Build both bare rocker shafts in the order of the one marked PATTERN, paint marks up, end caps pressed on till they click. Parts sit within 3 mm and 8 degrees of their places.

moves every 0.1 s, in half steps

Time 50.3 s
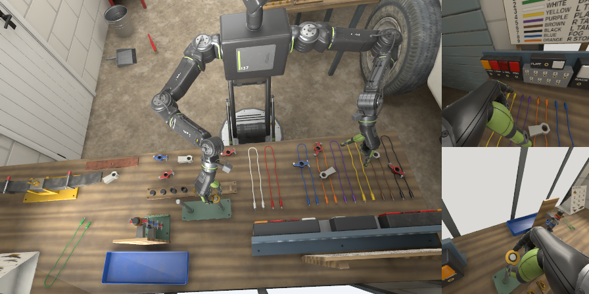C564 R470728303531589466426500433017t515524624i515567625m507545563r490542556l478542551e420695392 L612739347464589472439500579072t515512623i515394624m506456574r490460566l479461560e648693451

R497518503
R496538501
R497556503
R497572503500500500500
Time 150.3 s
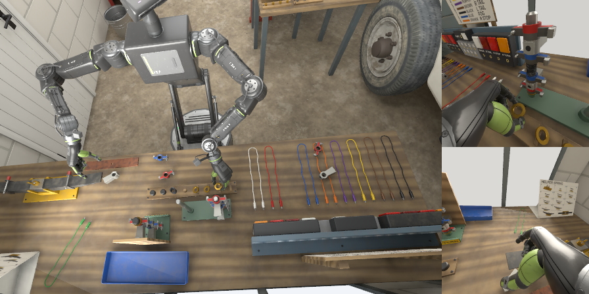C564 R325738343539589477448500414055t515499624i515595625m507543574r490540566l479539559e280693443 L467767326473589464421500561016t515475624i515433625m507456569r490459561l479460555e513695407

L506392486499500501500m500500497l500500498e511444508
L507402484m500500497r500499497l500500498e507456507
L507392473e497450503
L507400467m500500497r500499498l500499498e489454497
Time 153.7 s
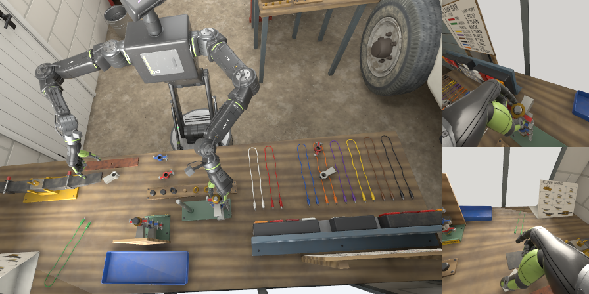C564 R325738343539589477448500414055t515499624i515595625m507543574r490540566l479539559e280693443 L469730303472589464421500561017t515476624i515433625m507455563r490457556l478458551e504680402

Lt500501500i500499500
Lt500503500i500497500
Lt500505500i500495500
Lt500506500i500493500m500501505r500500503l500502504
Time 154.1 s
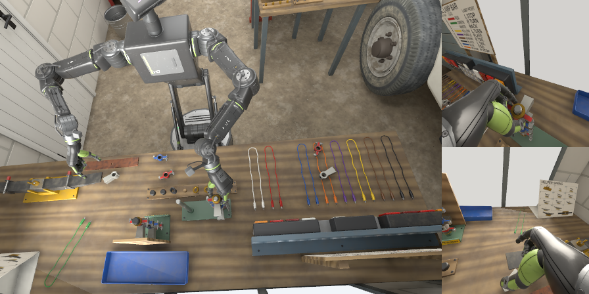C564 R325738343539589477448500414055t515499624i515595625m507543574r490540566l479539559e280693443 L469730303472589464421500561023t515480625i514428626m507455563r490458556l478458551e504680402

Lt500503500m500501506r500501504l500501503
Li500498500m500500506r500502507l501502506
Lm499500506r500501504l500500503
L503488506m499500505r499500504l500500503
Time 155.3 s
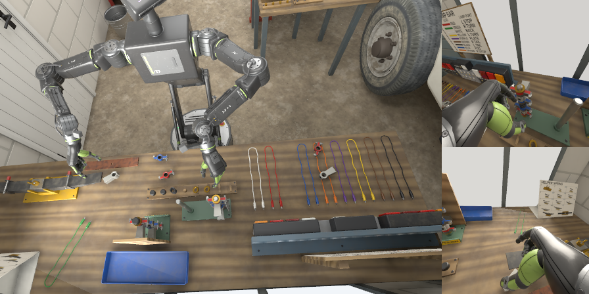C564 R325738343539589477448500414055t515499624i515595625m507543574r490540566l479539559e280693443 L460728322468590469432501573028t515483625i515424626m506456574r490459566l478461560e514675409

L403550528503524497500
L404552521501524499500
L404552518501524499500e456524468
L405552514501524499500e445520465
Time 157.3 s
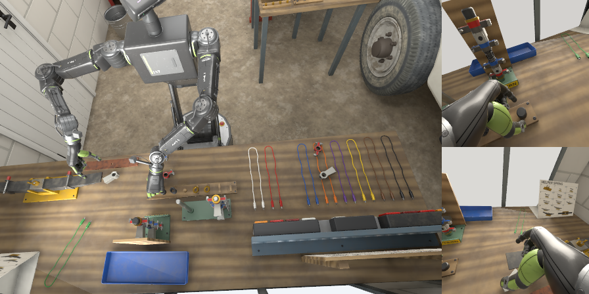C564 R325738343539589477448500414055t515499624i515595625m507543574r490540566l479539559e280693442 L383774325462593498495500600028t515483625i515424626m506456574r490459566l479461560e462705392

L494534492499500499500t501494499i501506499l500500499e472544512
L496538496t500496500i500504500l501500500e477548514
L500530500t500496499i500505499e485540513
L504518501t500497500i500504500e489530509
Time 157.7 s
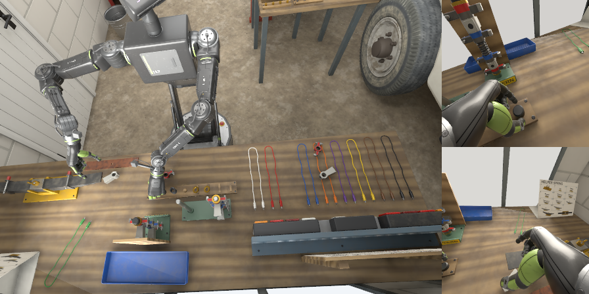C564 R325738343539589477448500414055t515499624i515595625m507543574r490540566l479539559e280693442 L382782324463593498496500600020t515478624i515429625m506456574r490459566l479461560e458714395

L503508503t500497500i500505500e492518506
L503504503t500497500
Lt500497500i500505500
Lt500497500i500505500
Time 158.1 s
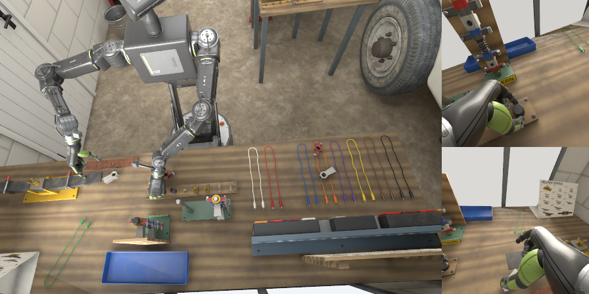C564 R325738343539589477448500414055t515499624i515595625m507543574r490540566l479539559e280693442 L382783324463593498496500600014t515474624i515434626m506456574r490459566l479461560e457717396

Lt500497500i500505500
L501494504t500501500i500501499
L501482504t500496499i500505498l500500499e503502500
L504468501t500491498i501509497m500500497r500500497l500500498e507500499
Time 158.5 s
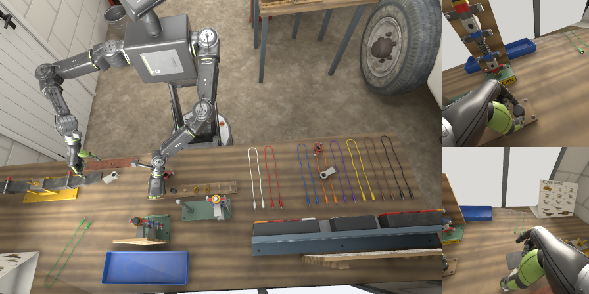C564 R325738343539589477448500414055t515499624i515595625m507543574r490540566l479539559e280693442 L382781324463593498496500600013t515474624i515436625m506456574r490459566l479461559e458717396

L511448500t501488497i502510497l500500497e518486493
L520428500m500500497r500500497
L537416503m500500497r500500497l501499497
L554412505t501490498m500500497r500500497
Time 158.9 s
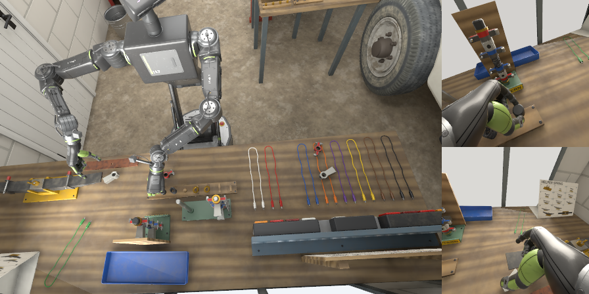C564 R325738343539589477448500414055t515499624i515595625m507543574r490540566l479539559e280693442 L388766324463593498495501600012t515473624i516436625m506456570r490460561l479460555e466711394

L567412506m500500497r500500497l501499498e569454492
L572418506m500500497r500500497l500500498e571454499
L581424506e575458506
L585430505m500500497r500499497l500500498e571464511
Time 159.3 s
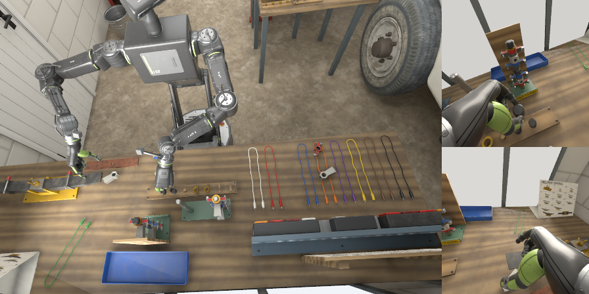C564 R325738343539589477448500414055t515499624i515595625m507543574r490540566l479539559e280693442 L404749325463593498495501600012t515473624i516437625m506456566r490460558l479460553e484701394

L588436502e568470516
L591440499e567472521
L596444496t502490498m500499498r499499499l500499499e564474523
L598448495e560472525
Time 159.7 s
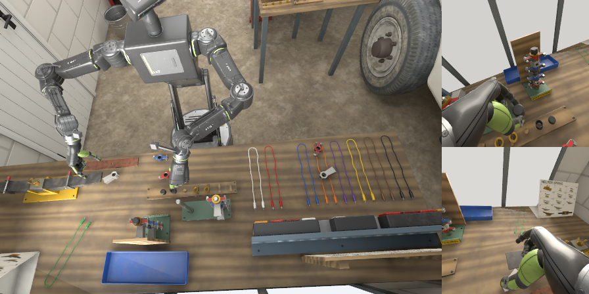C564 R325738343539589477448500414055t515499624i515595625m507543574r490540566l479539559e280693442 L424736324463593498495500600012t516473624i516437625m506456563r490458556l479459551e499695399

Re500500497 L599450491
L597456489
L599458482
L603470478
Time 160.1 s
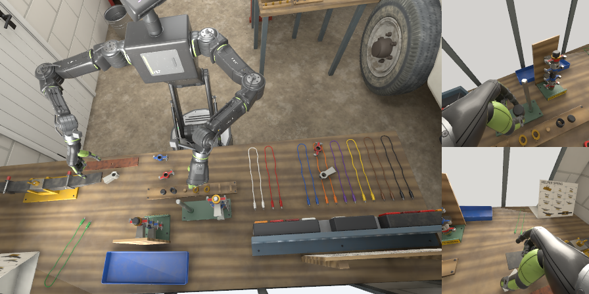C564 R325738343539589477448500414055t515499624i515595625m507543574r490540566l479539559e280693443 L446727320463593498496500600012t516473624i516437625m506455563r490458556l478459551e511690405

L603470472
L599476468
L593482465500498500500
L582488465
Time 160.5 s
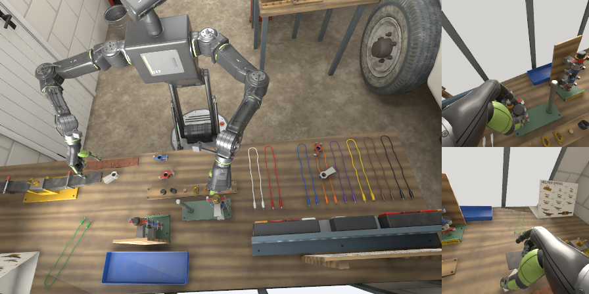C564 R325738343539589477448500414055t515499624i515595625m507543574r490540566l479539559e280693443 L467723312462593499495500600012t516473624i516437625m506455563r490458556l478459551e514690408

L565492471
L545498480
L524498490
hold
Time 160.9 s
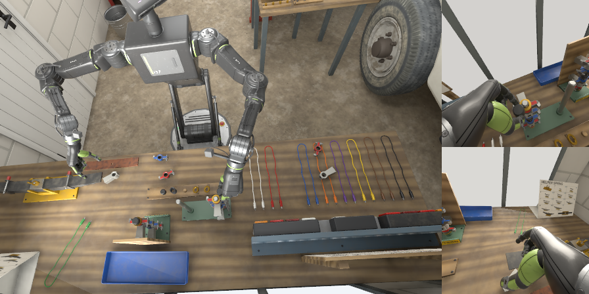C564 R325738343539589477448500414055t515499624i515595625m507543574r490540566l479539559e280693443 L475723308462593499495499600012t516473624i516437625m506455563r490458556l478459551e513691406

hold
hold
hold
L487500487
L476502473
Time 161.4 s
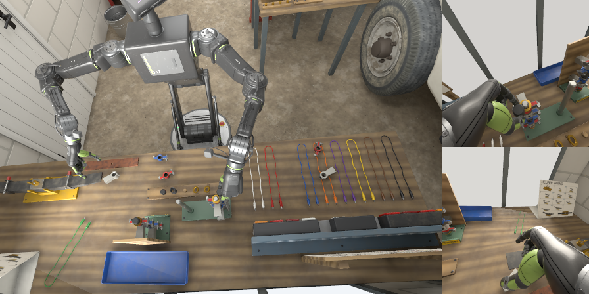C564 R325738343539589477448500414055t515499624i515595625m507543574r490540566l479539559e280693443 L474723307462593498495500600012t516473624i516437625m506455563r490458556l478459551e511691405

L474502475
L483502483
L494504494
L500506503
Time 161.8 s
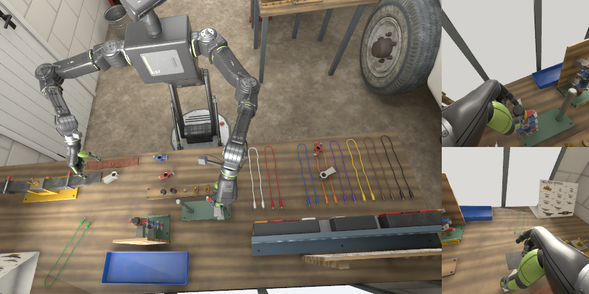C564 R325738343539589477448500414055t515499624i515595625m507543574r490540566l479539559e280693443 L469724302462593499495500600012t516473624i516437625m506455563r490458556l478459551e505691401

L501510504
L503510503
L501506501
Lt501489497i500509498r500499499l500499500
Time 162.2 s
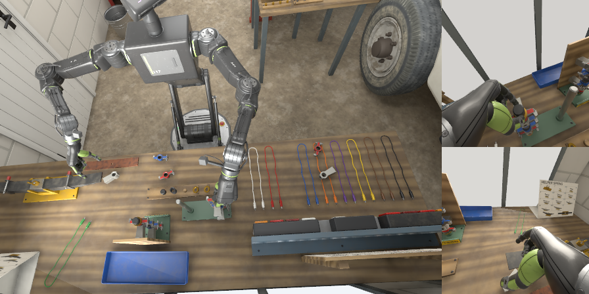C564 R325738343539589477448500414055t515499624i515595625m507543574r490540566l479539559e280693443 L470726303462593498495500600012t516473624i516437625m506455563r490458556l478459551e505692402

hold
hold
L503502503
hold
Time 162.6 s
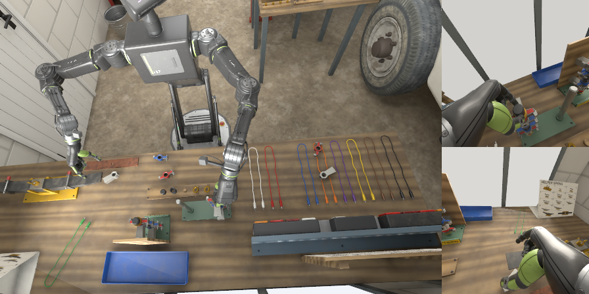C564 R325738343539589477448500414055t515499624i515595625m507543574r490540566l479539559e280693443 L470726303462593498495500600012t517472624i515436625m506455563r490457556l478458551e505692402

L503502503
L501502501
L501500501t499491498
hold
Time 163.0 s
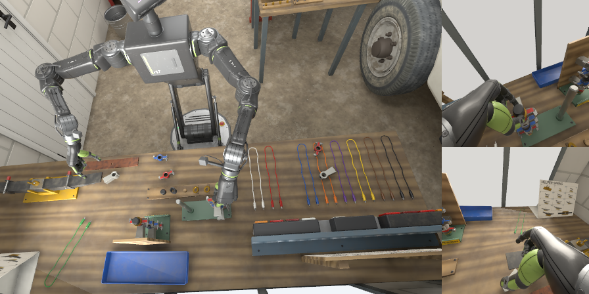C564 R325738343539589477448500414055t515499624i515595625m507543574r490540566l479539559e280693443 L469727303462593499495500600012t517473624i515436625m506455563r490457556l478458551e505692402

hold
Lt500486496i502513496r500500501
L501502501t501475492i504523491m500500501
Lt503467487i506531486
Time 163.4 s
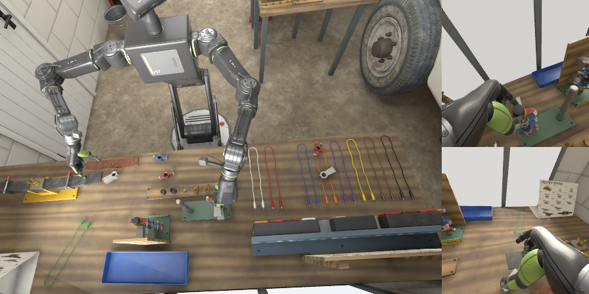C564 R325738343539589477448500414055t515499624i515595625m507543574r490540566l479539559e280693443 L469727303462593498495500600011t516473624i515437625m506455563r490457556l478458551e505692402

L503502503t503467486
Lt502466486i506531486
L501504501r500499499
L501508501i506532485m500500499
L501512501
L503516503
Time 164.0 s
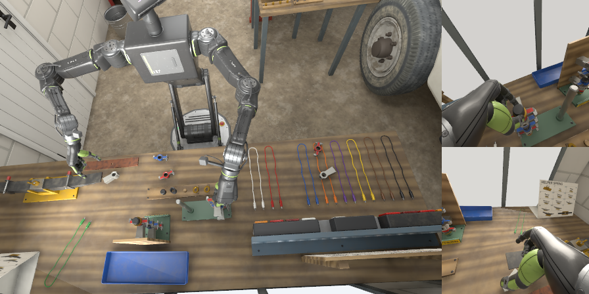C564 R325738343539589477448500414055t515499624i515595625m507543574r490540566l479539559e280693442 L469727303462593498495500600011t516472624i516437625m506455563r490457556l478458551e505693402

L501520501
L501524501e499504499
L501526501
hold
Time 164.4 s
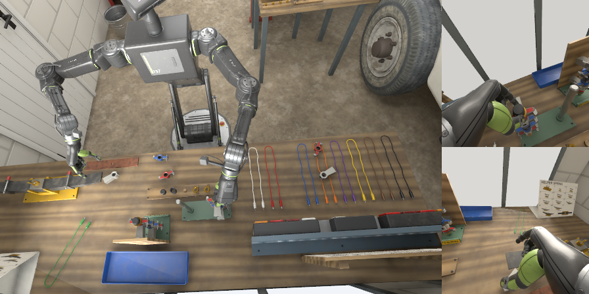C564 R325738343539589477448500414055t515499624i515595625m507543574r490540566l479539559e280693442 L470727303462592497495501600010t516472624i516437625m506455562r490457556l478458551e505692402

hold
L501514501
L501504501
L501496501
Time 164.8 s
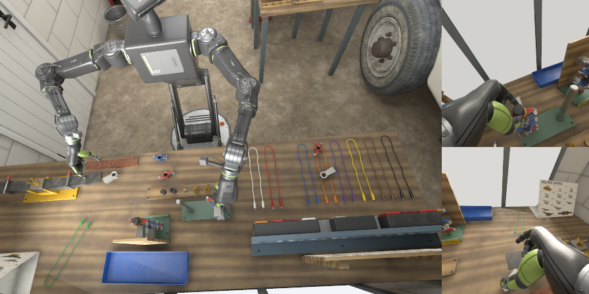C564 R325738343539589477448500414055t515499624i515595625m507543574r490540566l479539559e280693442 L470727303462593498495500600011t516472624i516438625m506455562r490457556l478458551e505692402

L501490501
hold
hold
hold
L501496501t501482495i502517494
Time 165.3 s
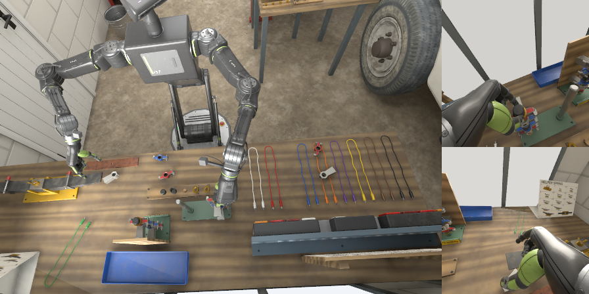C564 R325738343539589477448500414055t515499624i515595625m507543574r490540566l479539559e280693443 L469727303463593499495500600011t515473624i516438625m506455562r490457556l478458551e505692402

L501498501t501500500i500501500
Lt500502500i500498500
L503500503t500503500i500496500
Lt500506500i500492500m500500502r500501502l500501501
Li500492500m500501507r500500504l501502505
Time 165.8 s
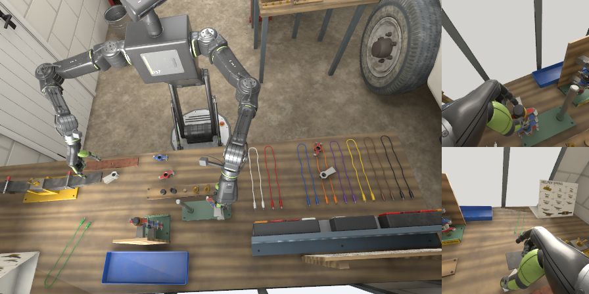C564 R325738343539589477448500414055t515499624i515595625m507543574r490540566l479539559e280693443 L470727302462593498495500600018t515477624i515433625m506455563r490457556l478458551e505692402

Lt500503500m500501509r500501504l500501503
Lt500499500m500501507r500503504l501502503
Lm500500505r500503504l501502503
Lr500501504
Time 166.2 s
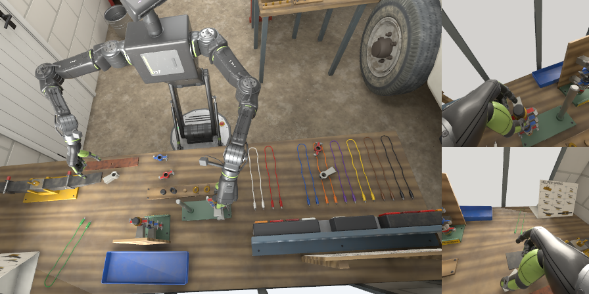C564 R325738343539589477448500414055t515499624i515595625m507543574r490540566l479539559e280693443 L470727302462593498495500600022t516479624i516428625m506457572r490460562l479461556e505692402

L501488504r500499503l500500502
L504472504t499500500m500500501r500500502l500500501
L504456516500494500500t499507500i499493500r500500502l500500501
L498450540499484501500l500500501
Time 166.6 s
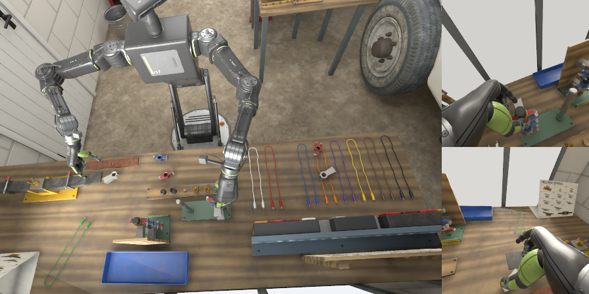C564 R325738343539589477448500414055t515499624i515595625m507543574r490540566l479539559e280693443 L470722304462593498493500600024t515480625i515426625m506457574r490460565l479462558e507690403

L493468564497476503500
L489502579499468504500i500498500l500499501e564488549
L482538581499466504500e551502542
L477564572499464504500
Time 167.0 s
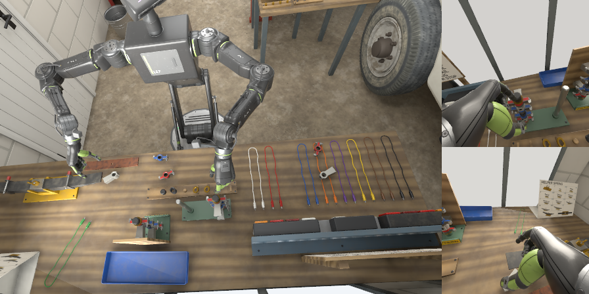C564 R325738343539589477448500414055t515499624i515595625m507543574r490540566l479539559e280692443 L467722318463592487471502596032t515486625i515421625m506457574r490460566l478461559e520688413

L472582560501464504500
L472590548501466504500
L472592537499468504500
L471594527499468504500e480540483
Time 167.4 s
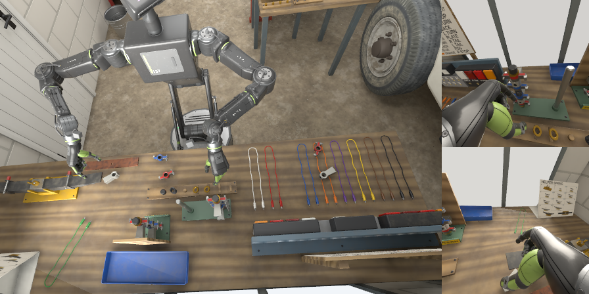C564 R325738343539589477448500414055t515499624i515595625m507543574r490540566l479539559e280692442 L462741328465591476447502585032t515486625i515421625m506457574r490460566l478461560e522696415

L470598519500468503500
L472596509500470503500
L472594503500472503500
L475590497500474503500e450550476
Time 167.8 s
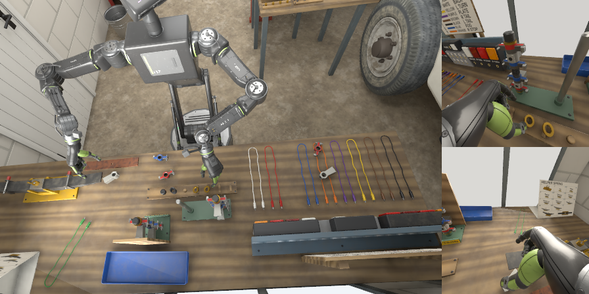C564 R325738343539589477448500414055t515499624i515595625m507543574r490540566l479539559e280693442 L455762330469590469429500571032t515486625i515421625m506457574r490460566l478461560e513708409

L479572496499478501500
L483554497499484501500
L490532499499490501500
L497512500
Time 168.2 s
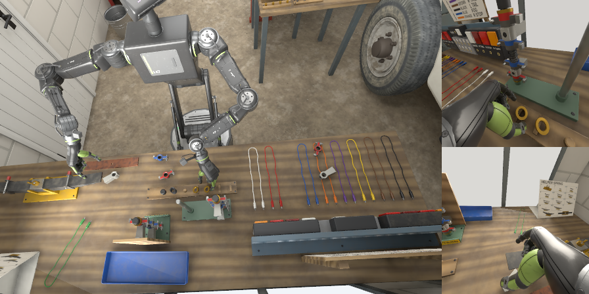C564 R325738343539589477448500414055t515499624i515595625m507543574r490540566l479539559e280693442 L451775329472589464421500561032t515486625i515421625m506457574r490460566l478461560e505715406

hold
hold
L476506513
L455516523
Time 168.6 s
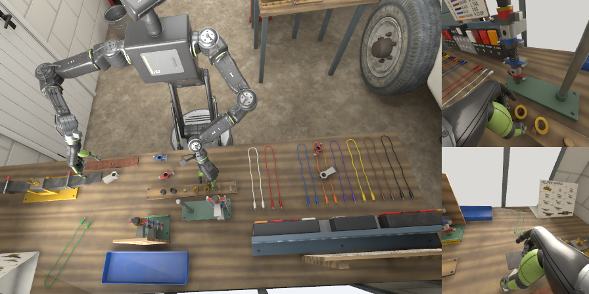C564 R325738343539589477448500414055t515499624i515595625m507543574r490540566l479539559e280693442 L449776330472589464421500561032t515486625i515421625m506457574r490460566l478461560e504716406

L465524519
L489526509e484510496
L503518503
L507508501
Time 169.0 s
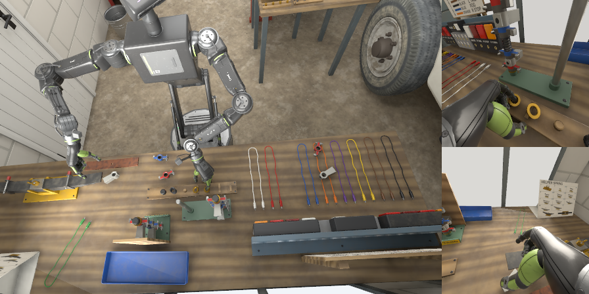C564 R325738343539589477448500414055t515499624i515595625m507543574r490540566l479539559e280693442 L444781332473589464421500561032t515486625i515421625m506457574r490460566l478461560e500719405

L509502503
L509500503
L511498503
L513498504
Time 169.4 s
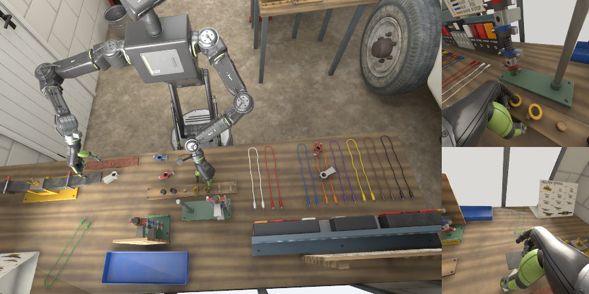C564 R325738343539589477448500414055t515499624i515595625m507543574r490540566l479539559e280693442 L446782332472589464421500561031t515486625i515422625m506457574r490460566l478461560e501719405

L511500503
L510498501
L507490501
L506482500i499498501
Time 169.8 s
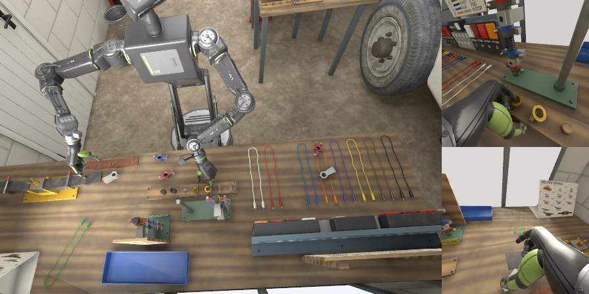C564 R325738343539589477448500414055t515499624i515595625m507543574r490540566l479539559e280693442 L448781332472589464421500561032t515486625i515421625m506457574r490460566l478461560e503719406

L521476487i500499500
L538476476
L528484483i500501500
L513492496
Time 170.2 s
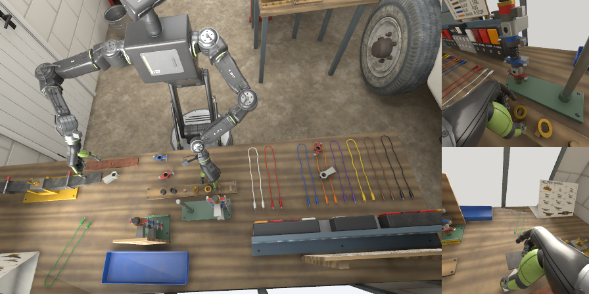C564 R325738343539589477448500414055t515499624i515595625m507543574r490540566l479539559e280693442 L453777328472589464421500561032t515486624i515420625m506457574r490460566l478461560e505716407

hold
hold
L500510497t500496500i500504500
L499520493i501505499r500500499
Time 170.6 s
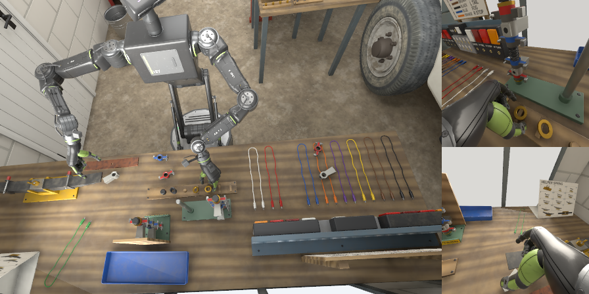C564 R325738343539589477448500414055t515499624i515595625m507543574r490540566l479539559e280693442 L453778328472589464421500561031t515485625i515421626m506457574r490460566l478461560e505717407

L500526494i500503500r499500500e486508494
L503524500t501496500i501504500r500500499
L503514503t500496500i500504500r500500501
L500506503t500496500i500505500
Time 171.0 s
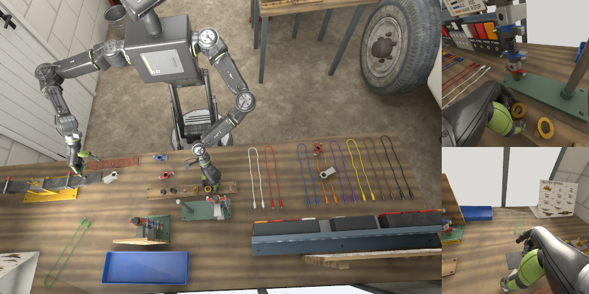C564 R325738343539589477448500414055t515499624i515595625m507543574r490540566l479539559e280693442 L453783327472589464421500561023t515480625i515427625m506457574r490460566l478461560e503718406

L501502501t500495500i500505500
Lt500495500i500505500
Lt500495500i500505500
Lt500499500i500502500
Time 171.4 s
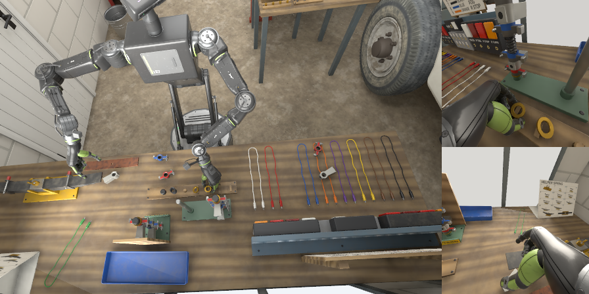C564 R325738343539589477448500414055t515499624i515595625m507543574r490540566l479539559e280693442 L453784327472589464421500561017t515476625i515431626m507457574r490460566l478461560e503719406

L501496501t500494499i500506499m500500499r500500498l501500499
L501482501t501490497i501510497m500500497r500500497l501500497
L500464500
L497440494500504500500t501488497i502512497m500500497r500500497l501500497
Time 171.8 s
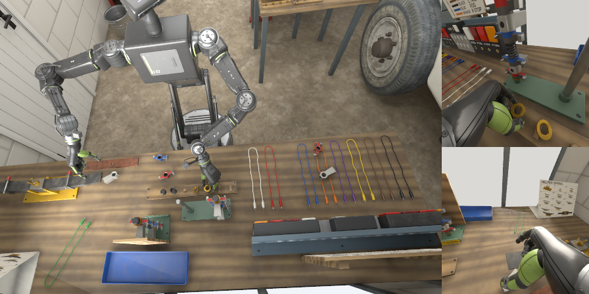C564 R325738343539589477448500414055t515499624i515595625m507543574r490540566l479539559e280693442 L452779327472589464421500561016t515475624i515432625m507457571r490460564l479461557e504717406

L493420490500506500500i501511498m500500497r500500497e508456489
L487406485500508500500m500500497r500500497l500500498
L481398476500510500500m500500497r500500497l500500498
L477398469500510500500
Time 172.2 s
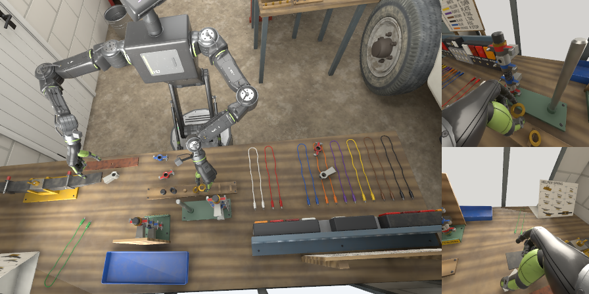C564 R325738343539589477448500414055t515499624i515595625m507543574r490540566l479539559e280693443 L449758322470589466425500566016t515475624i515432626m507457567r490460560l479460554e505708403

L474398463500510500500t500489498m500500497r500499497l500499498e477450478
L471402463500510500500e470448476
L470400462499510501500m500500497r500499498l500499498e470448479
L474408466500508500500
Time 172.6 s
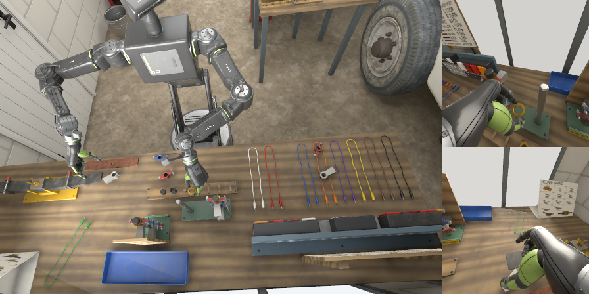C564 R325738343539589477448500414055t515499624i515595625m507543574r490540566l479539559e280693442 L442737313468589468430500571016t515475624i515432626m507457564r490459557l479459552e499697399

L477412469500506500500m500499498r499499499
L481428476499504501500l500499499
L490452485
L496474493m500499500r500499499
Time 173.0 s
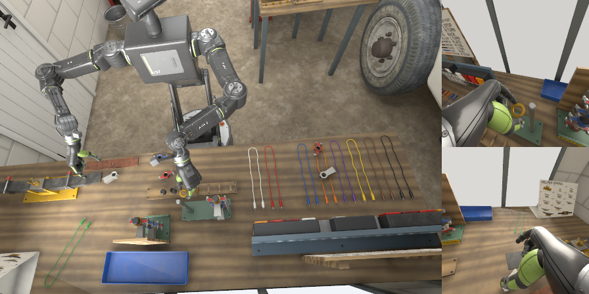C564 R325738343539589477448500414055t515499624i515595625m507543574r490540566l479539559e280693443 L438724308467589469432500573016t515475624i515432626m507456563r490458557l478458551e493690396

hold
hold
L487502485
L471508466
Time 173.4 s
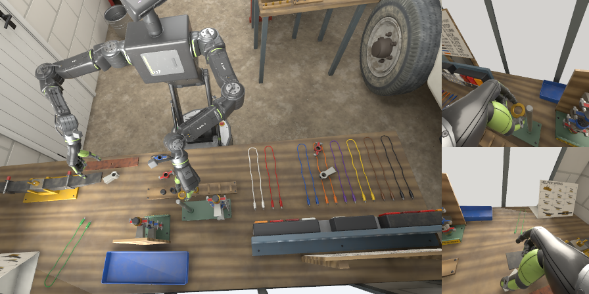C564 R326738343539589477448500414055t515499624i515595625m507543574r490540566l479539559e280693443 L436724306466589469432500573016t515475624i515432626m507455563r490458556l478458551e490690395

L471510469
L481510482
R503496503 L493508493
L501506499
